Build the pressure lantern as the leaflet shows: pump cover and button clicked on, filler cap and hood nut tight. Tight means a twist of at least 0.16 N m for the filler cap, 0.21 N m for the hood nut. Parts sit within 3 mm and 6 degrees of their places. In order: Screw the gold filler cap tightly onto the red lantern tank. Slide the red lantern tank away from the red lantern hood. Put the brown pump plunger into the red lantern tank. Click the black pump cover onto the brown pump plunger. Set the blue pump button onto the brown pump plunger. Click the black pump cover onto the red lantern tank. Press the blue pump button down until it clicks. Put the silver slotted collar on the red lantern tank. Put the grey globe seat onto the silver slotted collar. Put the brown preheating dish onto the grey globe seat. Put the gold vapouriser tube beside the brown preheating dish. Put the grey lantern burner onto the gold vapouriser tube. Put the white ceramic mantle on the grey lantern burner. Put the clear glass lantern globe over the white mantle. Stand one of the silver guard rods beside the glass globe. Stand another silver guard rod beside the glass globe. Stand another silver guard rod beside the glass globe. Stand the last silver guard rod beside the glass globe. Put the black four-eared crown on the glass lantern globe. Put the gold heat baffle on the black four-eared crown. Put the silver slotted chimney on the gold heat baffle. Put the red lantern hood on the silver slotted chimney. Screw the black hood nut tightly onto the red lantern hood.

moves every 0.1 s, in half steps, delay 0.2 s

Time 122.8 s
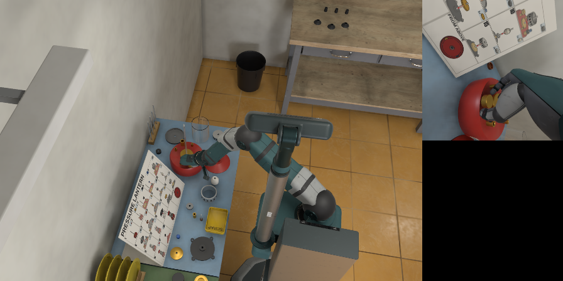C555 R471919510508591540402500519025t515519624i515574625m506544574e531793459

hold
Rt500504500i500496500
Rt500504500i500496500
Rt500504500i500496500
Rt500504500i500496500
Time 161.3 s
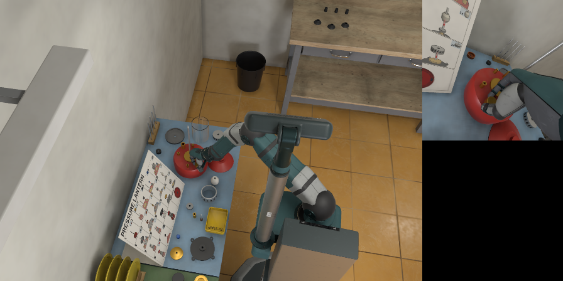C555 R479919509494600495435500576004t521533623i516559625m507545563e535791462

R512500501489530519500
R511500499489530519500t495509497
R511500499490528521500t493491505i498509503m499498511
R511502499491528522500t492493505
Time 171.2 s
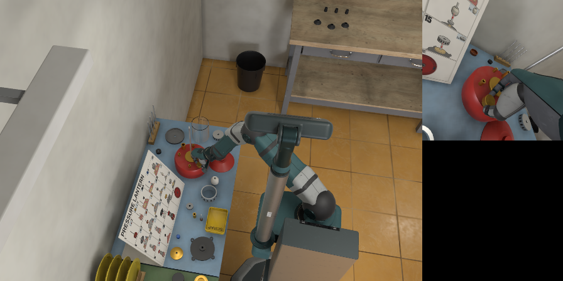C555 R482919510501600501427500569012t512528624i515566624m507545563e536789463

hold
hold
Rt508520494
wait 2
R503500501498504501500
R504500503497506504500
R504500504496510504500
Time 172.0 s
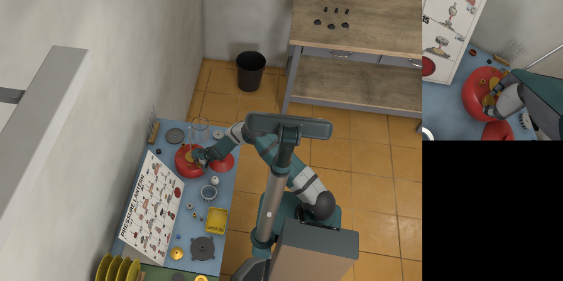C555 R482919510500600500428500570013t514528624i516566624m507545563e536789463

R504500504495514507500
R504500503494512505500
R504500503496510504500
R504500503
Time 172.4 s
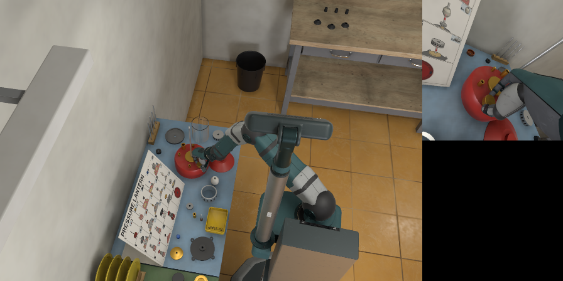C555 R482919510497600497433500574012t516528624i516566624m507545563e537790463

hold
hold
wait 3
R504500503498504501500
R504500503497506504500
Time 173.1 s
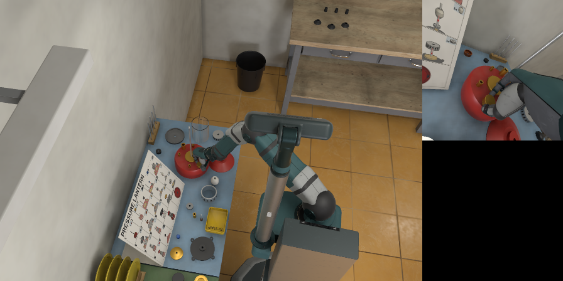C555 R482919510495600496436500576012t516528624i516566624m507545563e537790463

R504500503496510506500
R505500502495512507500
R504500503495512507500
R504500503496510504500
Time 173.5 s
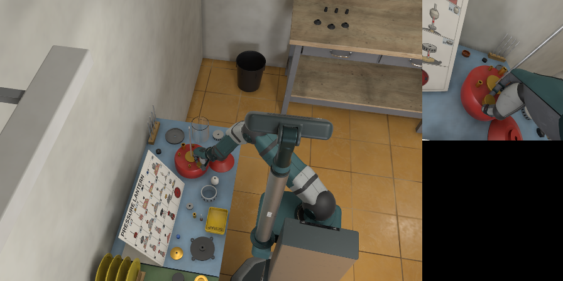C555 R483919510492599494439500579012t516528624i515566624m507545563e537790463

hold
hold
hold
hold
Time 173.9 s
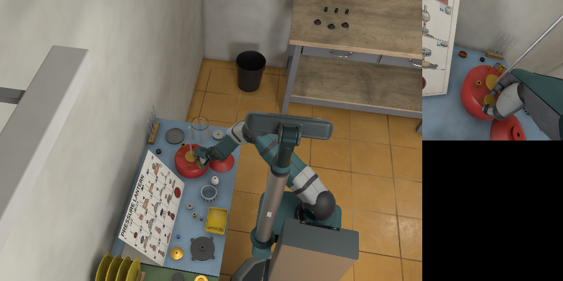C555 R483919510489599492443500582012t515528624i515566624m507545563e537790463

hold
R504498503
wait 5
R504498503499504503500
R504500503497506504500
R504500503496510506500
R505500502495512509500
R505500502497512508500
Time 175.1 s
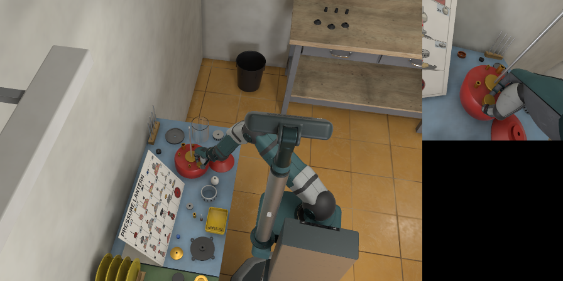C555 R483919510487599491445500584012t515528624i515566624m507545563e537790464

R504500503496508504500
hold
hold
R504498503501502502500
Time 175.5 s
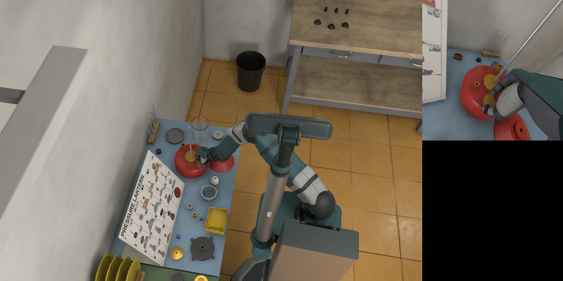C555 R483919510482598490451500587012t514528624i516566625m507545563e537790464

hold
hold
R504500503
hold
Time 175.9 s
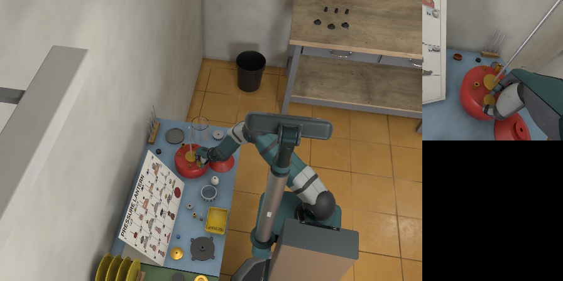C555 R483919510482598490451500587012t514528624i516566625m507545563e537790464

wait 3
R504500503t504510498i501491498
Rt500499500i500499500
Rt500498500i500502500
R504500503t500496500i500504500
Rt501494500i500506500m500499503
R503500501t501494500i500506500m500498507
Rt501496500i500503500m500498507
Rm500499507
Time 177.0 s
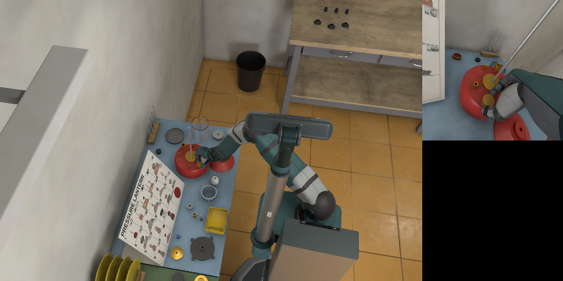C555 R483919511482598490452500588019t514524624i516570625m507545564e538790464

Rm500500505
hold
hold
hold
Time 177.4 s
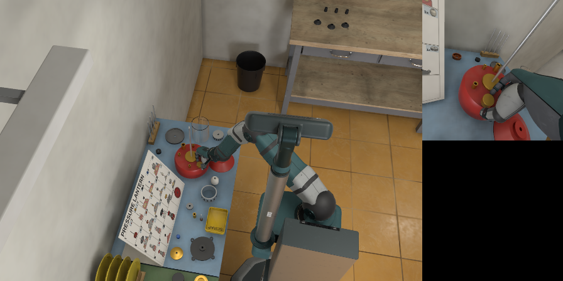C555 R483919511482598490452500588023t515520624i516573625m507543572e538790464

hold
R499500498
R496500497
hold
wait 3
